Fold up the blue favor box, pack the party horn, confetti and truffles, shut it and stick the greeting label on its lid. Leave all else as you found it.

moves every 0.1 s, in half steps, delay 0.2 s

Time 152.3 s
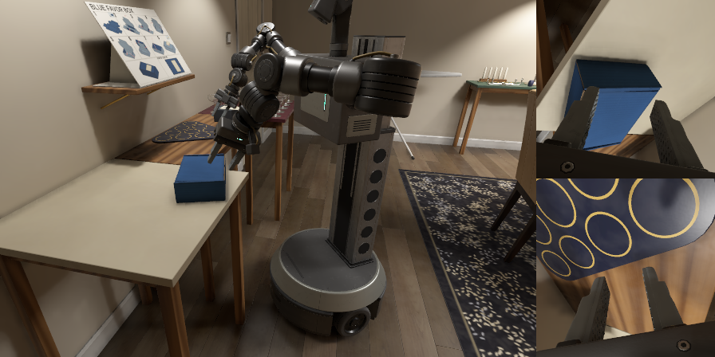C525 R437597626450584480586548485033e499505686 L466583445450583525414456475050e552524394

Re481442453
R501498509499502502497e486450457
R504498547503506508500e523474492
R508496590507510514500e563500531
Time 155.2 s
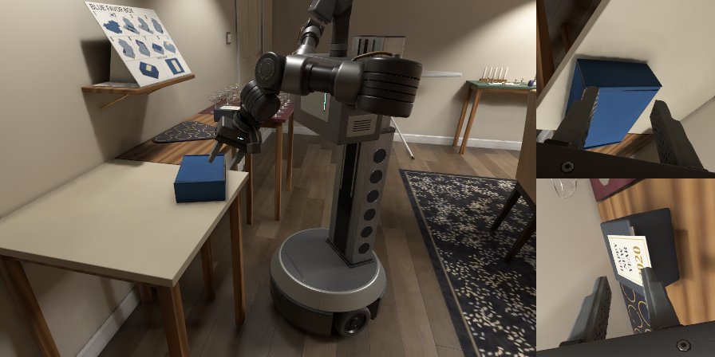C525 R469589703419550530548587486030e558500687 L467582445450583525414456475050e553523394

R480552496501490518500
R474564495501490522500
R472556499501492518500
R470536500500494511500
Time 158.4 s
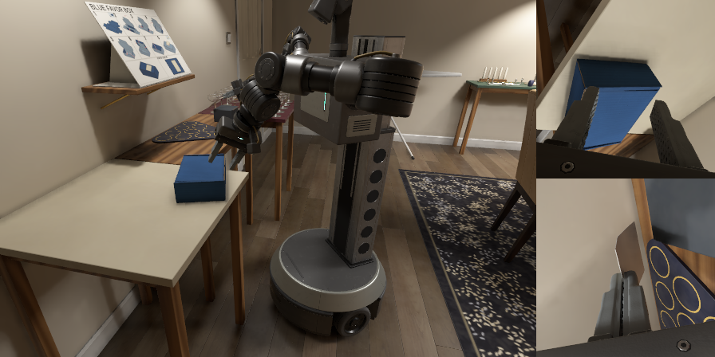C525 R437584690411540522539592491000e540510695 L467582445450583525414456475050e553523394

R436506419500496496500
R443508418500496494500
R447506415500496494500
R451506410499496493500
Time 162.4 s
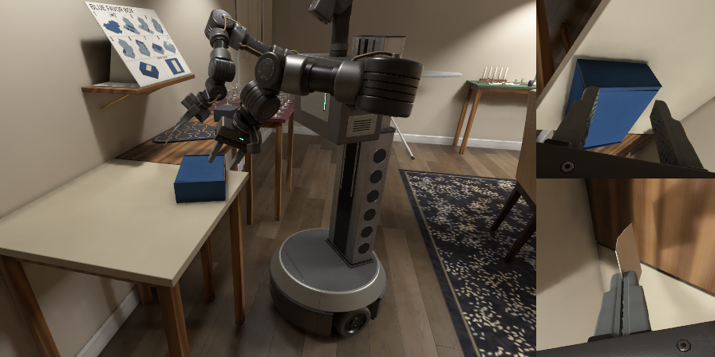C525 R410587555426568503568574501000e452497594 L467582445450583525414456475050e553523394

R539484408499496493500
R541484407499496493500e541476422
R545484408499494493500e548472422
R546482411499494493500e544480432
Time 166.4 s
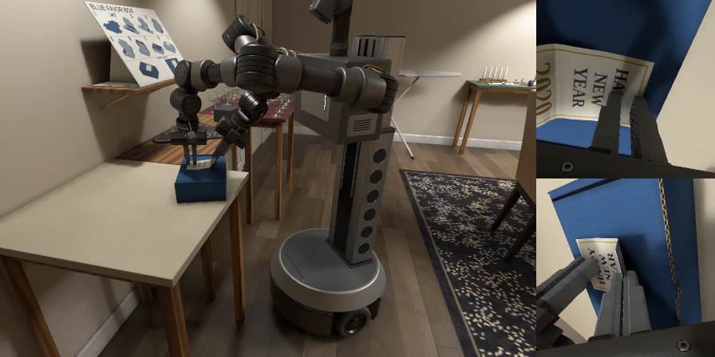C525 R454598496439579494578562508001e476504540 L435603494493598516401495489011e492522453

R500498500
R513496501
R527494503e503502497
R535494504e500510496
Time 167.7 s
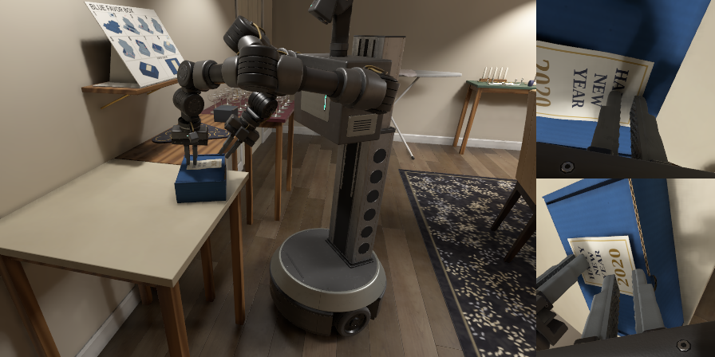C525 R462596497439579494578562508014e477505539 L435603494491598516401493489011e493522452

hold
hold
hold
R499470502 L500500500501500498500
R501440509500500500511e514444523 L504490500502500496500
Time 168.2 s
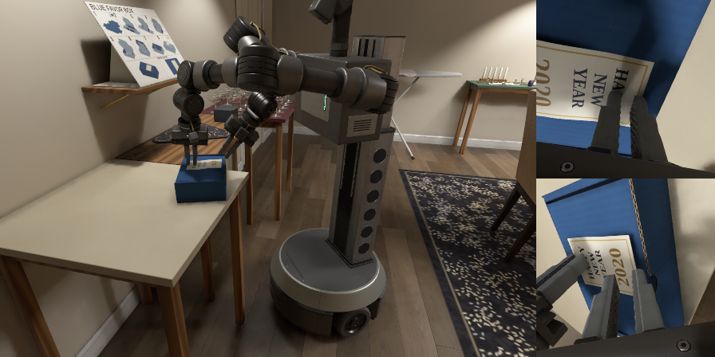C525 R461596496439579494578562508014e477505539 L435603494491598516401493489011e493522452

R504428536e529408538 L519484501502500494500
R511436567500500500523e537394552 L535482504500500494500
R515440593e537392566 L548494505501502492500
R515442604500500500515e529402575 L545506506499502491500
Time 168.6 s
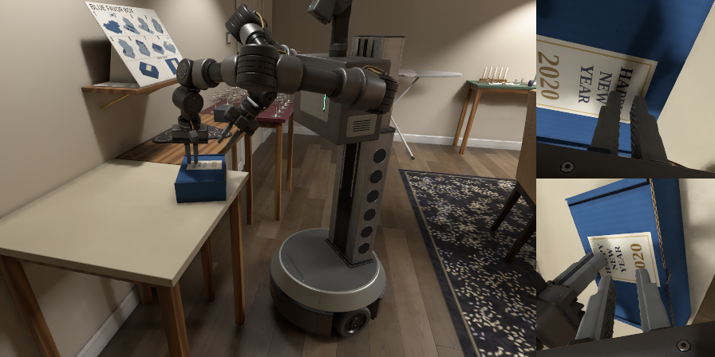C525 R462586501439579494578562508028e480495543 L437601494494598517401496489011e493521452

R514442610e519416584 L529516503
R513448603e508434584 L510516502
R510466569 L502516501501500498500
L500514500502500501500
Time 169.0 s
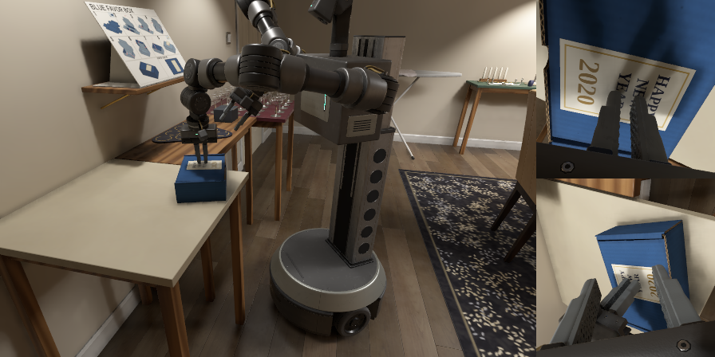C525 R465574521438578493578562508050e486476557 L444602495499599517401500490011e494521449

R501500503 L500512500501500507500
L501510498499498513500
L501500498498498510500
L504490500499500502500
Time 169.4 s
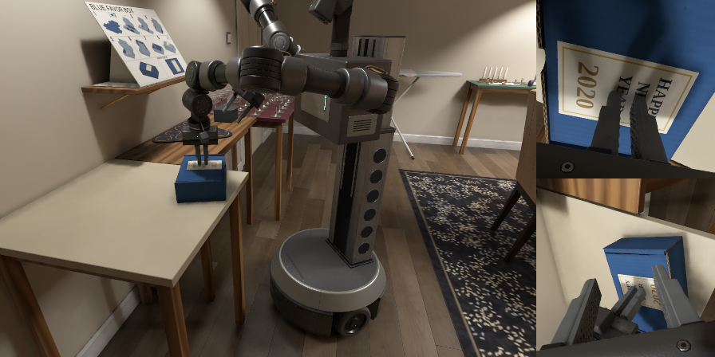C525 R466571527438578493578562508050e486471565 L444603495495598517401497490011e494522447

L517484501502500496500
L533482503500500494500
L546494504501502492500
L547506507502502490500
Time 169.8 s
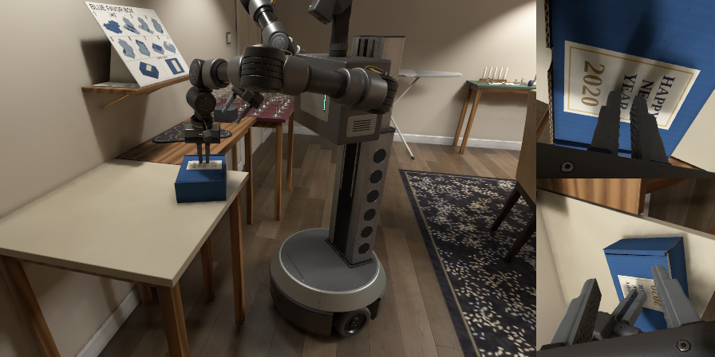C525 R465571527439579493578562508050e486471565 L446601495494598517401496489011e496521445

L532516502
L513516501
L502516501
L499514502e498500504
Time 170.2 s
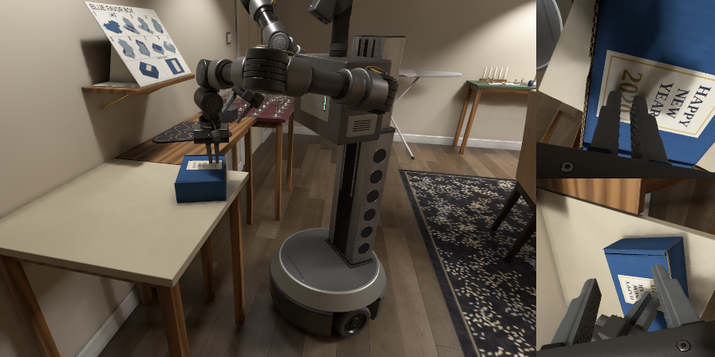C525 R465571527439579493578562508050e486471565 L454602496499598518401500490011e497522442

L499512502499500508500e502502494
L499512502498498514500e506504485
hold
L500510500500500504500
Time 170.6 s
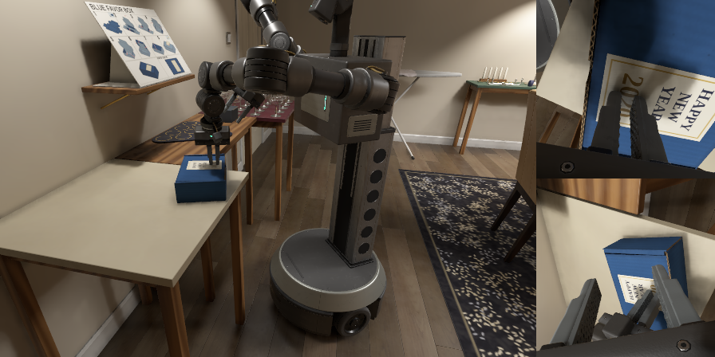C525 R466571527438579493578562508050e486471565 L454603496495598517401497489011e497522441

hold
L499510502500500500500
hold
hold
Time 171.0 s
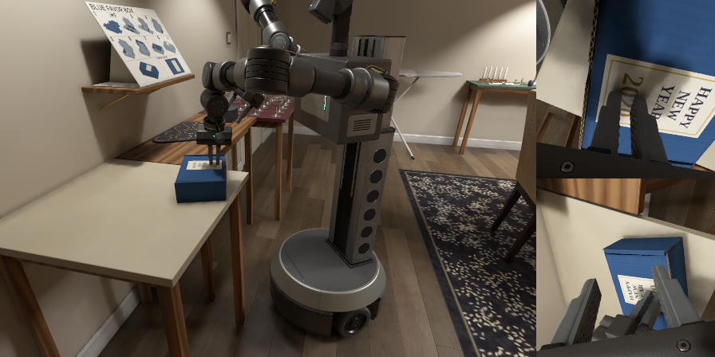C525 R466571527438579493578562508050e486471564 L454603496491598516401493489011e498522439

L501480498
L504452491500500500512
L510432465
L525434437500500500526e546440457
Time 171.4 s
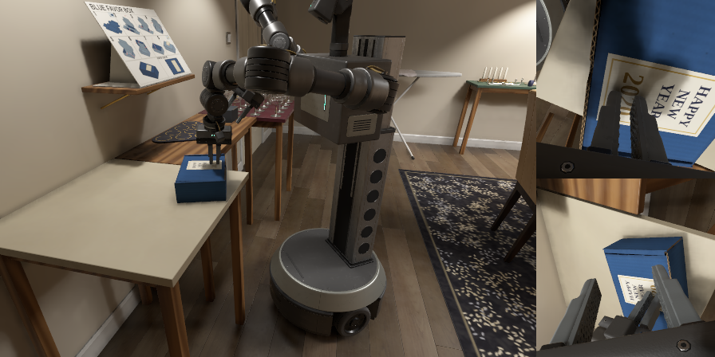C525 R465571527439579493578562508050e486471564 L454601496492598516401494489011e498521439

L533438412e566436437
L536442400500500500517
L536444398
L534448404e576454443
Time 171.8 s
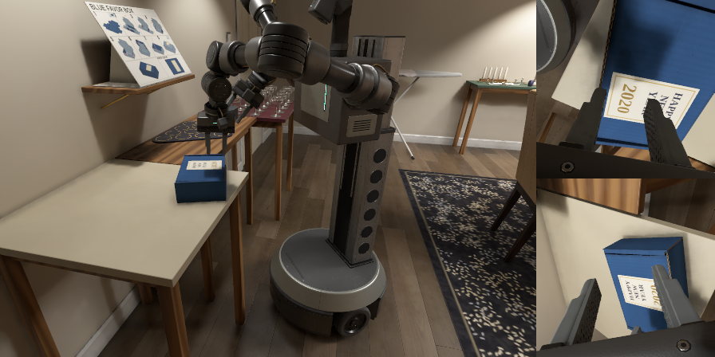C525 R465571527439579493578562508050e486471565 L459588483491598516401493489044e507511432

L524464438e552460470
L511484474e523478492
R499500502
hold
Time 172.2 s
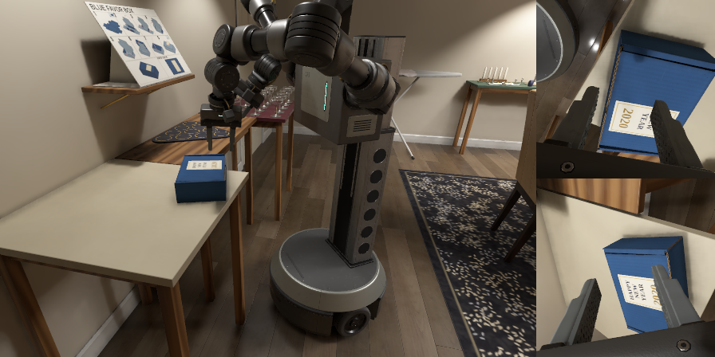C525 R466571527438579493578562508050e486471565 L465580467491598517401493489050e521502421

hold
hold
hold
hold
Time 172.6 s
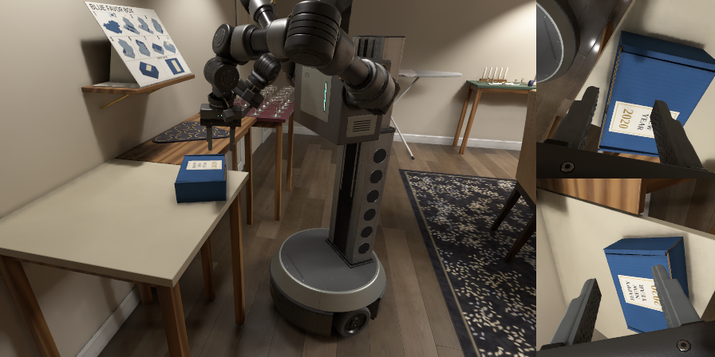C525 R465571527439579493578562508050e486471565 L464580467491598516401493489050e521502421

hold
hold
hold
hold
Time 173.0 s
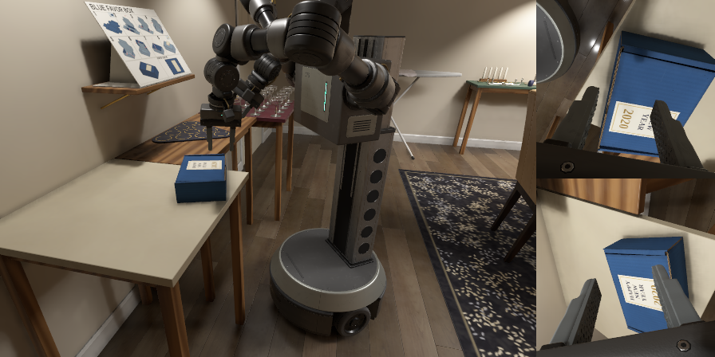C525 R465571527439579493578562508050e486471565 L464580467491598516401493489050e521502421

hold
hold
hold
hold
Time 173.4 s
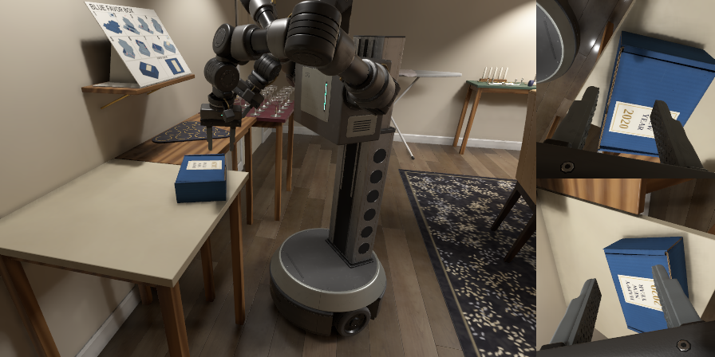C525 R465571527439579493578562508050e486471565 L464580467491598516401493489050e521502421

hold
hold
hold
hold
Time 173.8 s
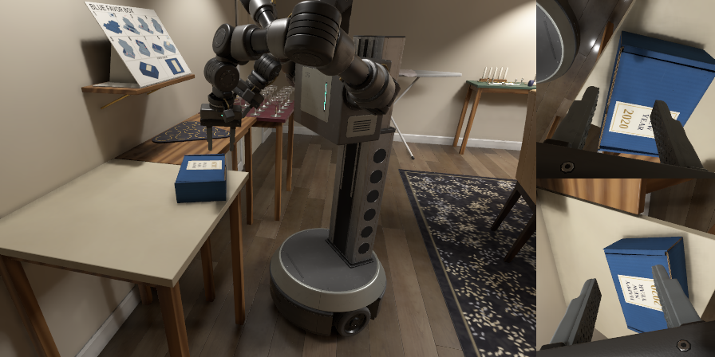C525 R465571527439579493578562508050e486471565 L464580467491598516401493489050e521502421

done
